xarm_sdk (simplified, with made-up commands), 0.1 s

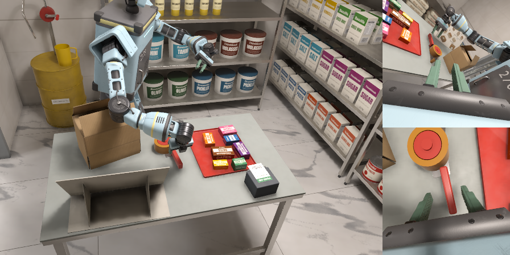R 383 -477 96, -22 39 -89, 86 51 1, 62. L 402 67 277, -15 -97 -20, -79 -1 61, 25. Base. Camera 573 -1592 1124, -9 78 -61, 98 16 6
right.set_servo_cartesian([382.9, -477.2, 95.5, 179.1, -26.7, 121.4])
right.set_gripper_position(477)
left.set_servo_cartesian([402.0, 67.1, 276.8, 108.4, -49.8, -22.8])
left.set_gripper_position(194)
base.move(0.0, 0.0, 0.0)

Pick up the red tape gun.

right.set_servo_cartesian([372.7, -459.3, 81.3, 179.1, -36.4, 121.6])
right.set_gripper_position(457)
left.set_servo_cartesian([401.9, 67.3, 276.8, 108.4, -49.9, -22.8])
base.move(-0.1, 0.0, 0.0)
